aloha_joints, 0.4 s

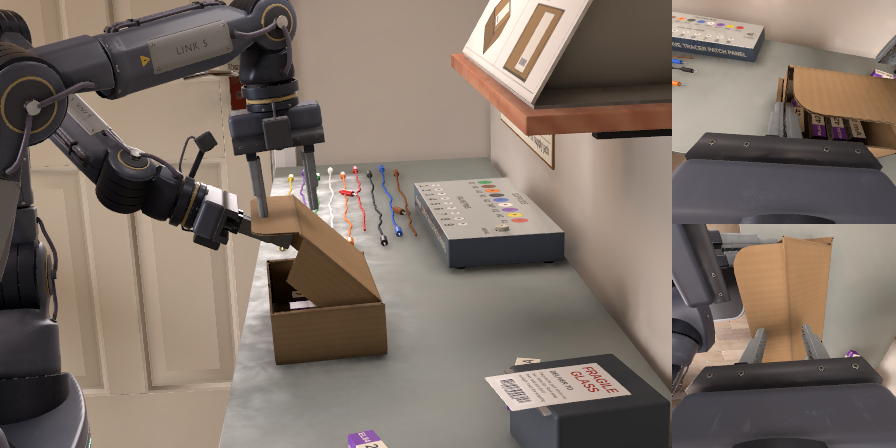R joints -45 33 -14 60 -12 95 -59, 472 -13 175, 9 0 -100, 100 1 9, 51. L joints -85 11 -50 129 -102 37 116, 463 92 100, 90 2 -43, 3 -100 2, 2. Torso joints 289. Base. Camera 449 -1258 483, 6 96 -26, 100 -8 -5
[-1.480, 0.190, -0.874, 2.258, -1.786, 0.653, 2.020, 0.02, -0.786, 0.574, -0.239, 1.048, -0.215, 1.651, -1.026, 0.47, 0.289, 0.000, 0.000, 0.000]

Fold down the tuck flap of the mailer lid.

[-1.479, 0.189, -0.875, 2.251, -1.763, 0.649, 1.999, 0.00, -0.766, 0.582, -0.236, 1.118, -0.215, 1.571, -1.027, 0.47, 0.289, 0.000, 0.000, 0.000]
